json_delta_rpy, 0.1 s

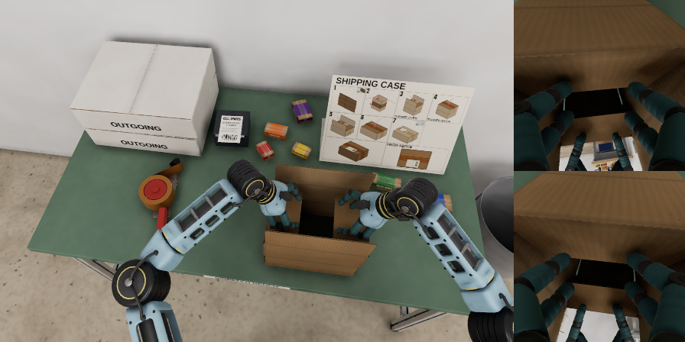R 564 -36 203, 10 46 -88, -99 -3 -13, 56, tips 19 -37 131, 19 36 130, -19 37 132, -19 -37 131. L 561 113 203, 13 -46 -88, 99 2 14, 56, tips 19 37 131, 19 -36 131, -19 -37 131, -19 37 131. Base. Camera 173 115 1062, 50 11 -86, 17 -99 -2

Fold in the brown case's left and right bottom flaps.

{"right": {"position": {"x": 0.6, "y": 0.1, "z": -1.3}, "grip": 0.53}, "left": {"position": {"x": 0.1, "y": -0.1, "z": -1.4}, "grip": 0.53}}
